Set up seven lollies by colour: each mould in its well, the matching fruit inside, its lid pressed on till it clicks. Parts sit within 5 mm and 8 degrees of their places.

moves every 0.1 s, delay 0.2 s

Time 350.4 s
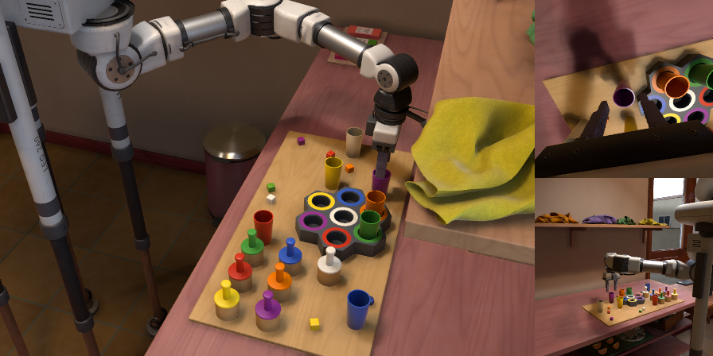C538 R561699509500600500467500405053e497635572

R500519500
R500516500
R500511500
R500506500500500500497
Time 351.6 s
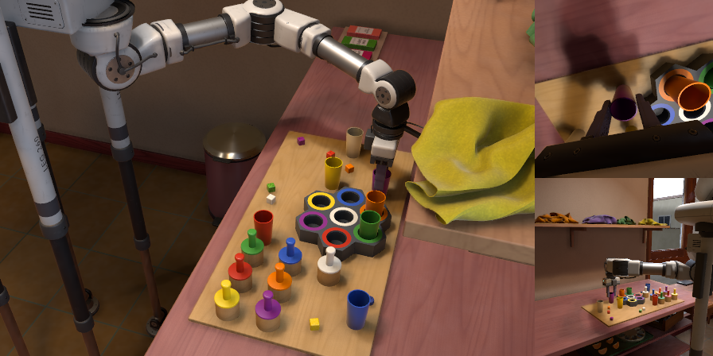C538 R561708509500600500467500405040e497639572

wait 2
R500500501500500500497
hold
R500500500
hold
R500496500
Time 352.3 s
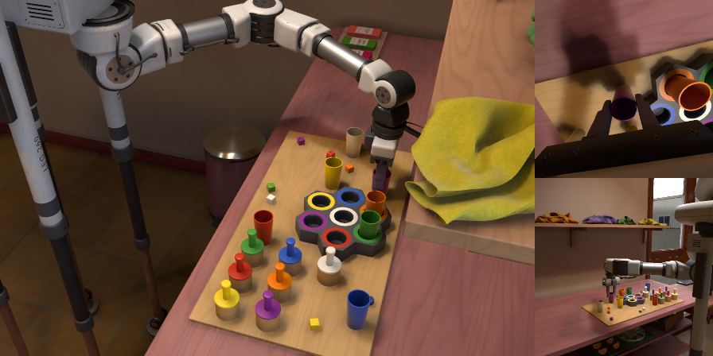C538 R561708509499600500467500405039e497639572

R500489500
R496478497
R490467493
R480465486
R470471478
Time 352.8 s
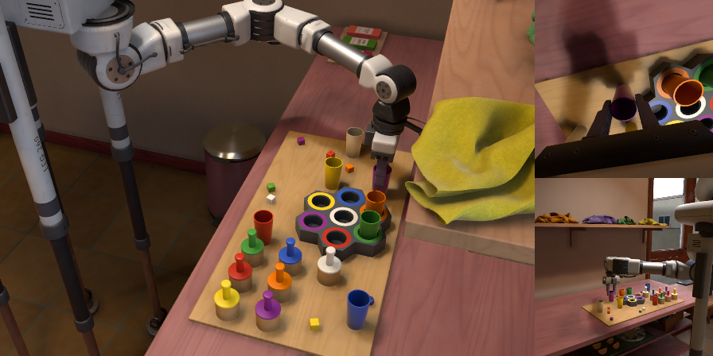C538 R559700508500600500467500405039e496635572

R462482471500500500500
R458492469
R457499468
R457502467
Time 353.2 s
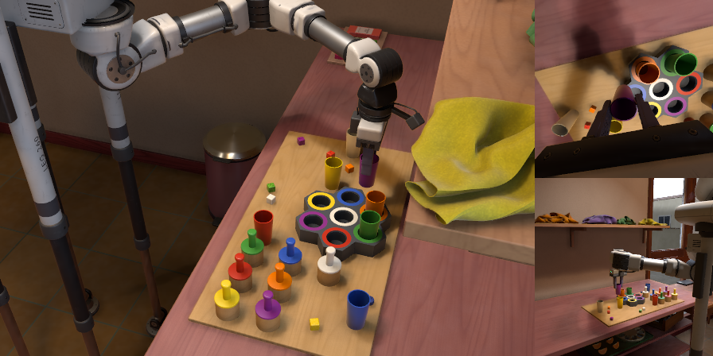C538 R545691498500600501468501405039e495629573

R458504468
R459507470
R467510476
R479512485
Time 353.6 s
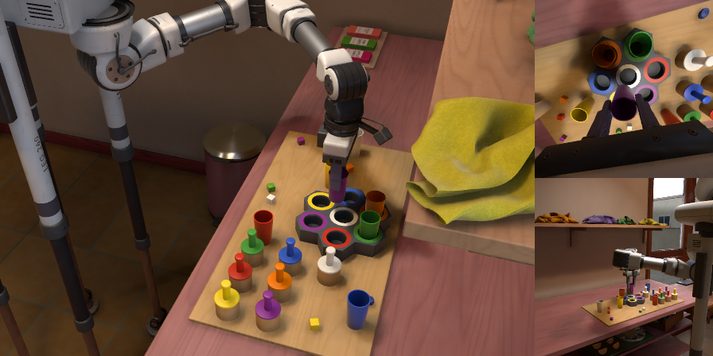C538 R529692486500600501468501405039e497628570

R491511493
R497509497
R500505499
R500502500
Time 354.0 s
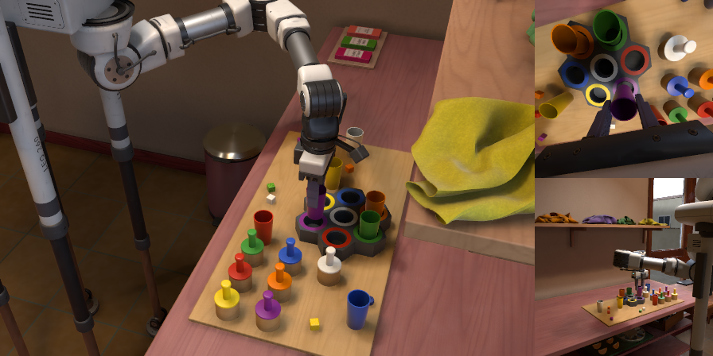C538 R521697481500600501468500405039e499630567

hold
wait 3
R499504501
R498509501
R499515501e501512500
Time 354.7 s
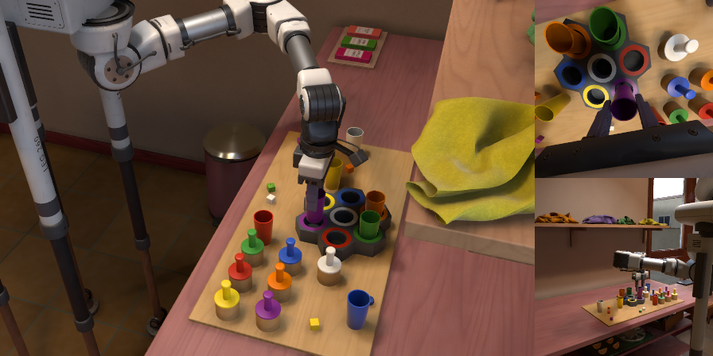C538 R521698481500600500468500405039e499631568

R500518500
R500517500
R500511500500500499514
R500505500
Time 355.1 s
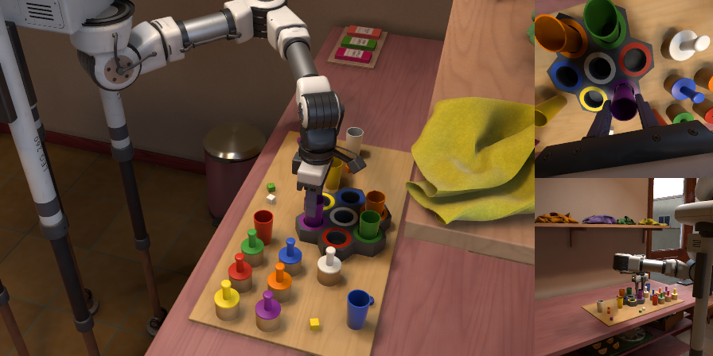C538 R521705481499600501467500405039e499635568

R500502500500500500500
hold
hold
hold
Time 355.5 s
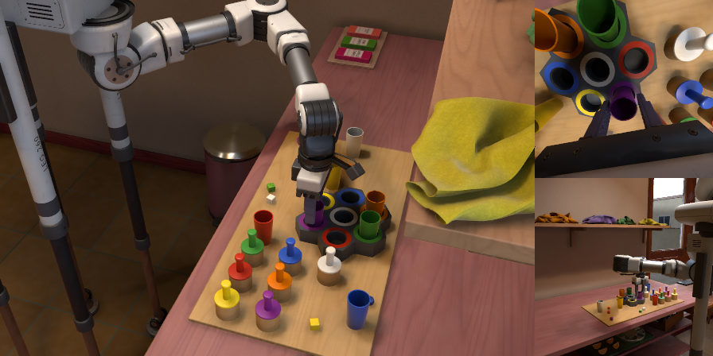C538 R521706481500600500467500405053e499635568

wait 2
R499491500
R498482499
R493469498
R485462496
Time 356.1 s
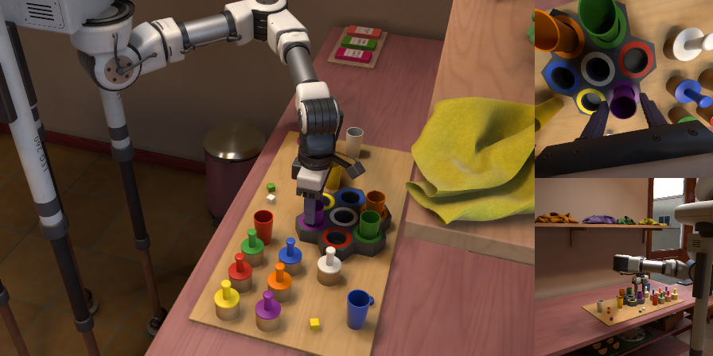C538 R521703481500600500468500405053e499634568

R473472494
R463490491
R455507488
R454516487
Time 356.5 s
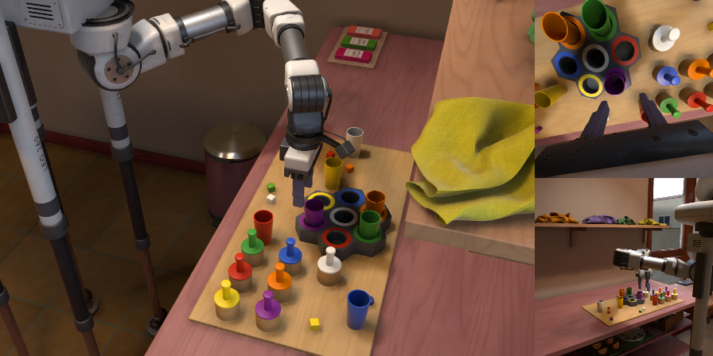C538 R511692479500600501468501405053e498628568

R464517491
R478514495
R490508498
hold
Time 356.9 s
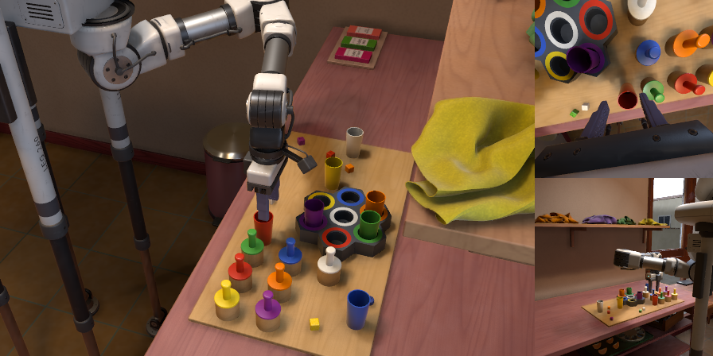C538 R496698475500600501468501405053e500629564

hold
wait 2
R500506500
R499512500500500500497
R499517500
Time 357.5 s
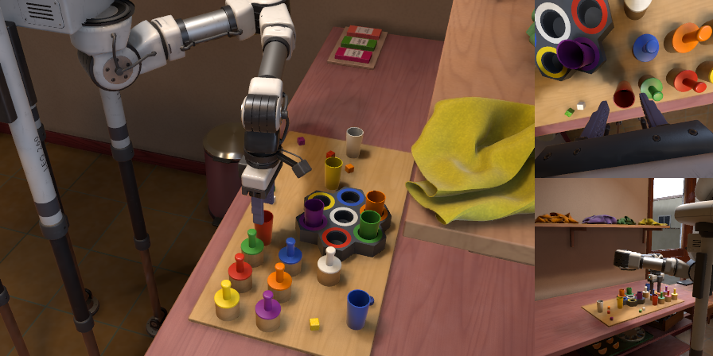C538 R495699475500600501468501405053e500630564

R499519501
R500516500500500500497
R500511500
R500506500500500500497
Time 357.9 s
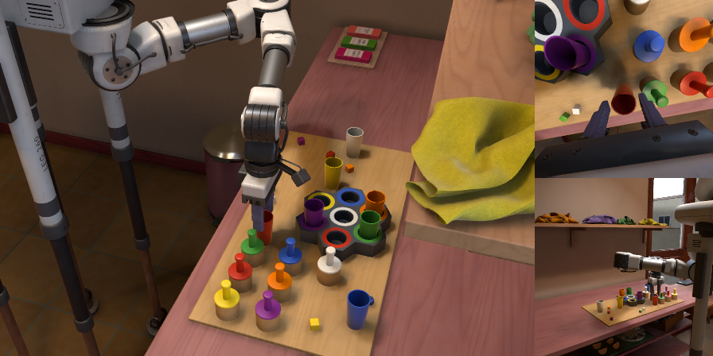C538 R495706475500600501468501405047e501633564

hold
R500500500500500500497
hold
R500500500500500500497
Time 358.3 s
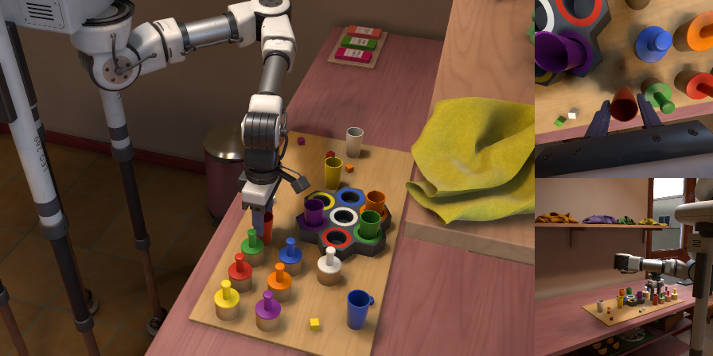C538 R495708475500600501468500405041e501634564

R500500500
R500499500500500500497
R501493500
R502484500
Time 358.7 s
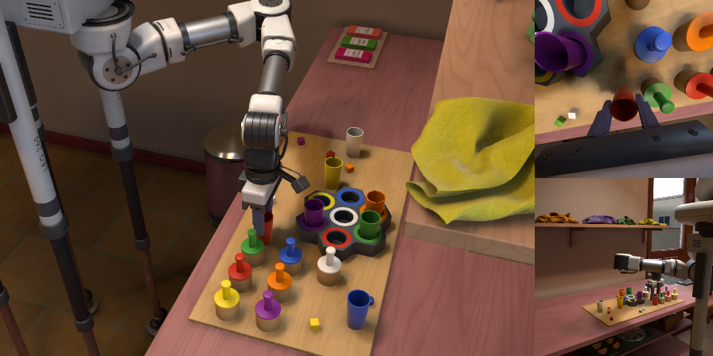C538 R495708475500600501468500405039e501634564

R507470499
R515460497
R527458496
R537463494
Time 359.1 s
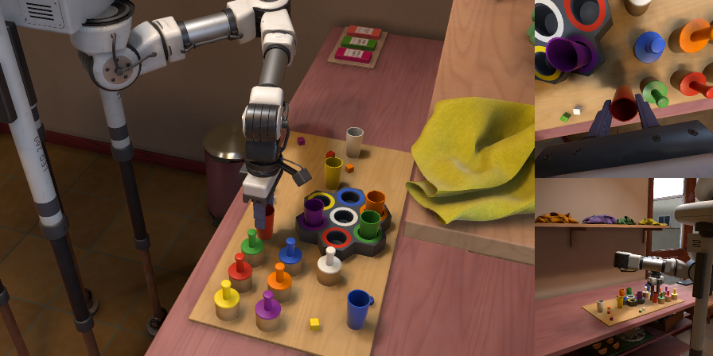C538 R498697474500600501468501405039e500628564

R545471492
R548479492
R549490491
R547502492
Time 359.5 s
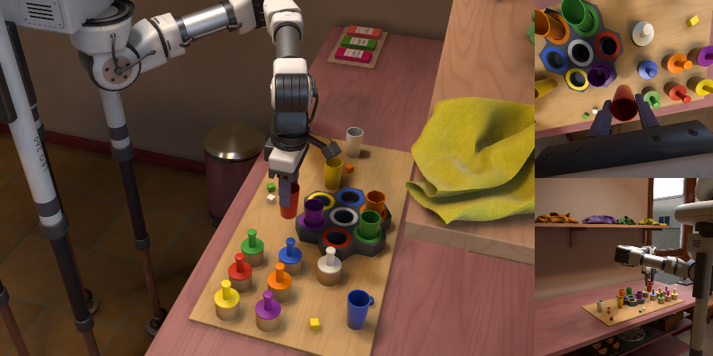C538 R515685471499600501468500405039e501624560

R538519494
R526531496
R514532498
R505524499
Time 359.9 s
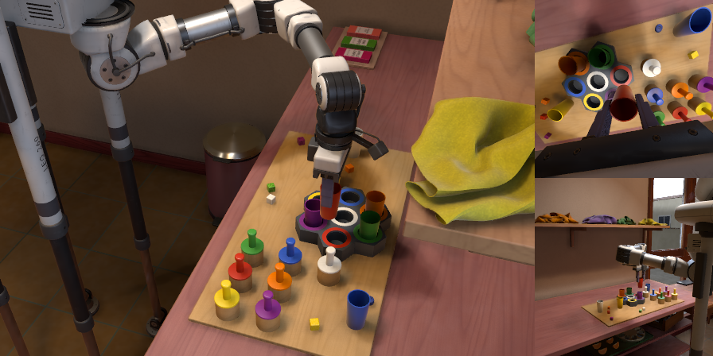C538 R530688469499600501468501405039e504628554

R501514500
R500508500
R500504500
hold
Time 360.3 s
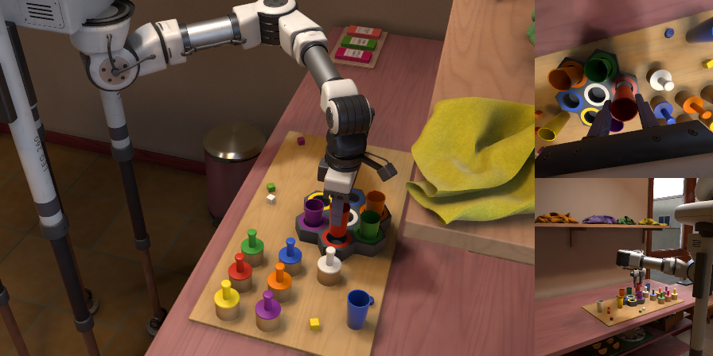C538 R532697468500600501468501405039e504631554

hold
hold
hold
R499504500
R499509500
